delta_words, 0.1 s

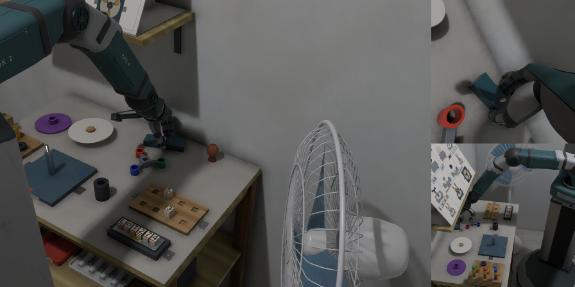R -106 768 1061, 19 98 -3, 19 0 98, 41, tips 15 21 124, 24 78 125, 6 75 124. Camera 785, 3 59 81, 100 -4 0

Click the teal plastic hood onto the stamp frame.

R right 0 tipaway 0 open 3t500497500i500499500m500501501
